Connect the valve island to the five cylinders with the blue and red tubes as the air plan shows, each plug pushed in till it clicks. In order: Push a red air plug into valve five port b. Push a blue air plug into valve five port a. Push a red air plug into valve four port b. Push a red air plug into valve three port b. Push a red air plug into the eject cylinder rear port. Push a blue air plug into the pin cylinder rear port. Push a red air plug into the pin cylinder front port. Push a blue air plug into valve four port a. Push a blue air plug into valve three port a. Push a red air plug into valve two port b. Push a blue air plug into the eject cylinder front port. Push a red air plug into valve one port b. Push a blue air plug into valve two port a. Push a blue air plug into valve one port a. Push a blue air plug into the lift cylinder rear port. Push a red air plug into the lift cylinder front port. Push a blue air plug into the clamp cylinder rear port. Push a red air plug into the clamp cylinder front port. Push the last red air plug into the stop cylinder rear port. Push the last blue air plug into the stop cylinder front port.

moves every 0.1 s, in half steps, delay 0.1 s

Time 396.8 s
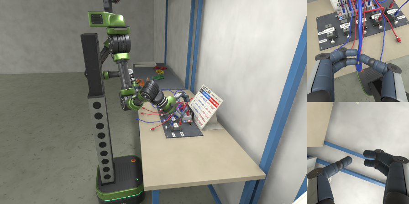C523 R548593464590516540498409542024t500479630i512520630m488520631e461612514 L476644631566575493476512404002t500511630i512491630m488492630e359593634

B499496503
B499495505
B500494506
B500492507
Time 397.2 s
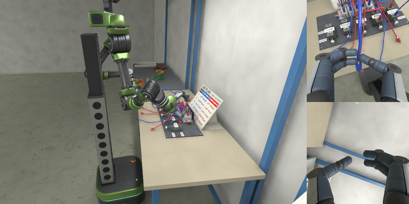C523 R549593464590516541497409542024t500479630i512520630m488520631e462612513 L476645631566575494477512403002t500511630i512491630m488492630e359593632

B499491508
B499491509
B500491509
B500490509
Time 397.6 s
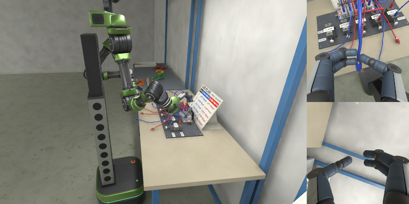C523 R553593463589516543496409542024t500479630i512520630m488520631e465612511 L475645628567575495480512403002t500511630i512491630m488492630e359593627

B499490510
B499490510
B499490509
B500491508
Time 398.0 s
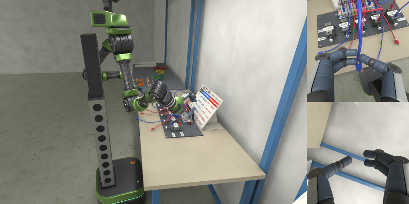C523 R557593463587516546495409542024t500479630i512520630m488520631e468612508 L475645626567575497483512402002t500511630i512491630m488492630e358593621

B500493507
B500494506
B499495505
B499496504
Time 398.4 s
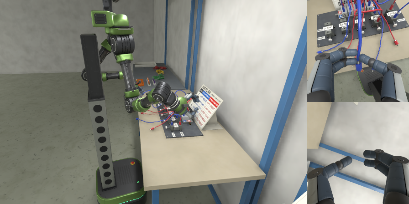C523 R561593463586516548494409542024t500479630i512520630m488520631e470612506 L475644624567575499485512402002t500511630i512491630m488492630e358593616

hold
hold
B500498501
B500497503
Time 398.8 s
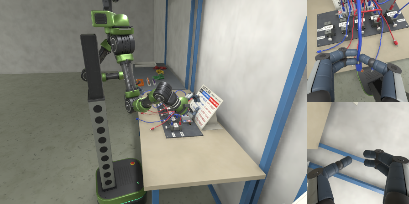C523 R561593463586516548494409542024t500479630i512520630m488520631e471612505 L474644623567575499485512402002t500511630i512491630m488492630e358593615

B500495505
B500493506
B500492508
B499491509
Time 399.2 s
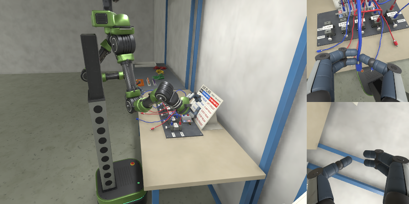C523 R564593463585516549493409542024t500479630i512520630m488520631e472612504 L474645622567575500487512402002t500511630i512491630m488492630e358593612

B499489510
B499487512
B499486513
B499485514
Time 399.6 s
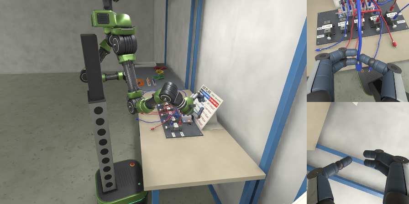C523 R568593463584516552492409542024t500479630i512520630m488520631e476612501 L474645619567574502490512401002t500511630i512491630m488492630e358593606

B500485515
B500484515
B499483515
B499483516
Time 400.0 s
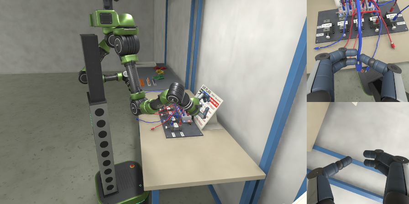C523 R575593463581516556490409541024t500479630i512520630m488520631e481612497 L474644615567574505494512401002t500511630i512491630m488492630e359593597

B499484516
B499484516
B499484516
B499484515
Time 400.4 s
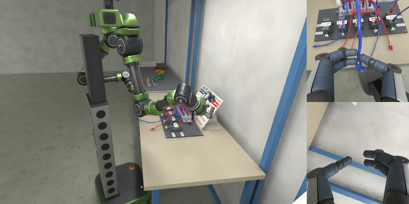C523 R583593464579516560488409541024t500479630i512520630m488520631e487612493 L474644611566575508499512401002t500511630i512491630m488492630e360593587

B499485514
B499486513
B499487512
B499488511
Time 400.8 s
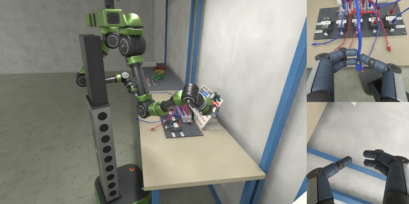C523 R589593465576516563486409540024t500479630i512520630m488520631e492612490 L475644607566575511503512401002t500511630i512491630m488492630e361593578

B500489510
B500491509
B499492508
B499494506
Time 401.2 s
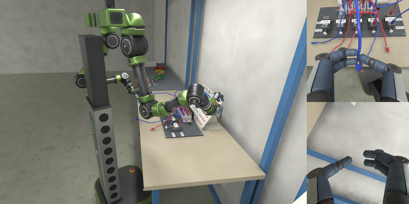C523 R594593466574516565485409540024t500479630i512520630m488520631e496612488 L475644604565575513507512401002t500511630i512491630m488492630e363593571

B500496504
hold
hold
hold
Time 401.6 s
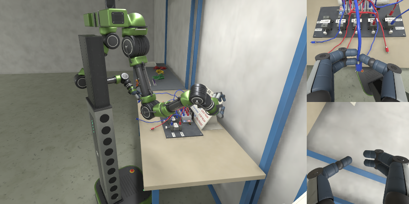C523 R596593466573516566484409539024t500479630i512520630m488520631e498612487 L475644603565575514508512401002t500511630i512491630m488492630e363593569

L528496508502500490500t500494496i500505498m500504498
L559494513506498479500t500493496
L584492518509498468500
L592492521511496461500t500492495i500506497m500505497
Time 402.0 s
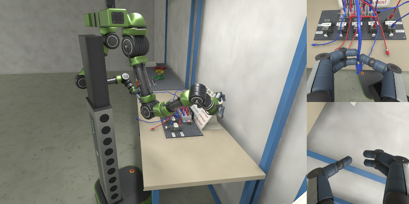C523 R596593467573516566484409539024t500479630i512520630m488520631e498612487 L480644604569571516509513401002t500511630i512491630m488492630e364595572

L592492521512496458500t500491494i500507497m500506497
L589492521513496457500t500490493i500508496
L585494519513496457500t500489492m500507496
L584494520515496456500t500488492i500509495m500508496
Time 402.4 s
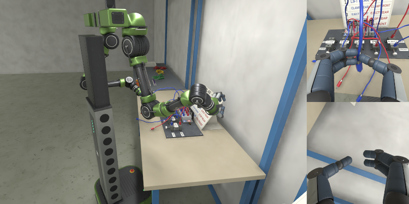C523 R596593467573516566485409539024t500479630i512520630m488520631e498612487 L497642608583551522515517403001t500510629i512492630m488492630e368601582

L585498522513496454500
L588502522513496454500
L596506526513496457500
L603510528511496461500
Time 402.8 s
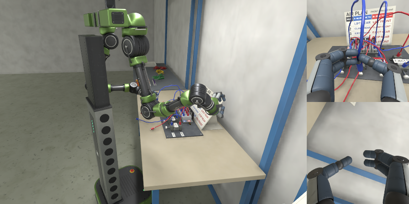C523 R596593467573516566485409539024t500479630i512520630m488520631e498612487 L513641611593524527522520405001t500510629i512492630m488492629e376607588

L611514531509498471500
L615520533506500482500
L614534531503500492500
L603554525
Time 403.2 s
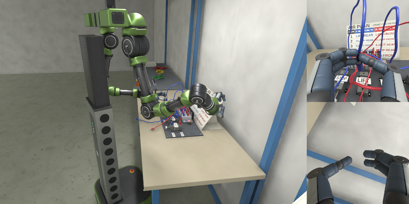C523 R596593467573516566485409540024t500479630i512520630m488520631e498612487 L533643616596504529528521406001t500510629i512492630m488492630e394614595

L576574514
L544586505
L519580497t500489493
L505564496t500492494i500507497m500506497
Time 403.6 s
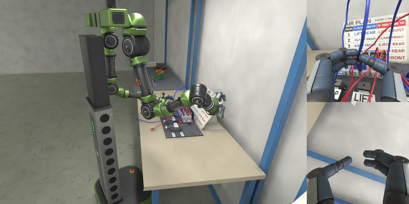C523 R596594467573517566485409540024t500479630i512520630m488520631e498612487 L548655620596502529528521406001t500510629i512492630m488492630e412617600

L502544496t500494496i500505498m500504498
L500530497t500497498i500502499m500502499
L499516498
L497510500
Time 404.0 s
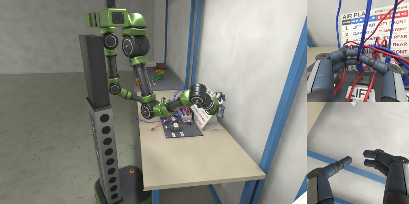C523 R596593467573516566485409539024t500479630i512520630m488520631e498612487 L550665619596502529528521406002t500511629i512492630m488492630e418617601

L497504500
hold
hold
hold
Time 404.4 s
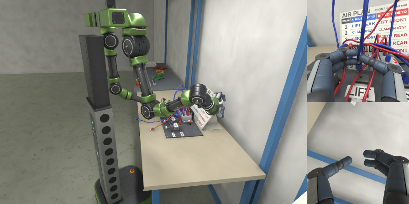C523 R596593467573516566485409539024t500479630i512520630m488520631e498612487 L550666619596503529528521406002t500511629i512492630m488492630e419617602

hold
hold
hold
hold
hold
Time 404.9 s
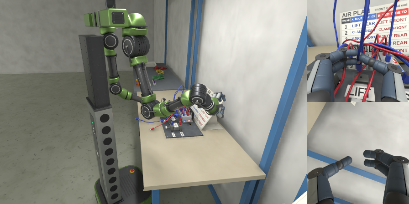C523 R596593467573516566485409539024t500479630i512520630m488520631e498612487 L550666619596503529528521406002t500511629i512492630m488492630e419617602

hold
hold
hold
hold
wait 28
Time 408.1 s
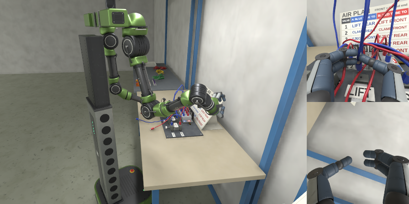C523 R596593467573516566485409539024t500479630i512520630m488520631e498612487 L550666619596503529528521406002t500511629i512492630m488492630e419617601

hold
hold
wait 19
L504498507
L509496513
